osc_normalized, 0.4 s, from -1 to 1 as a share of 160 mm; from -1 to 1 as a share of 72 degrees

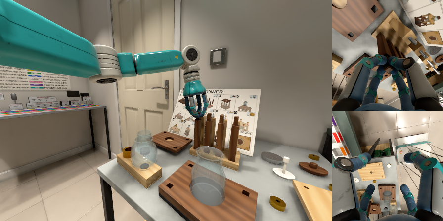R 312 -320 329, 1 1 -100, -57 82 0, 78, tips 0 -46 123, 45 0 123, 0 46 123, -46 0 123. L 571 194 168, 4 -21 -98, 100 0 4, 8, tips 0 10 124, 11 0 124, 0 -11 124, -11 0 124. Base. Head 35 10. Camera 154 53 258, 81 57 -18, 57 -82 0

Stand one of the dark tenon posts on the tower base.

[0.000, 0.000, 0.000, 0.000, 0.000, 0.000, -0.24, 0.000, 0.000, 0.000, 0.000, 0.000, 0.000, 0.000, 0.000, 0.000, 0.000, 0.000, 0.000, -0.002, 0.006, 0.099, 0.000, 0.000, 0.000, 1.00, 0.000, -0.116, -0.127, -0.143, 0.000, -0.185, 0.000, 0.143, -0.190, 0.143, 0.000, -0.195, 0.000, 0.000, 0.000, 0.000, 0.000]
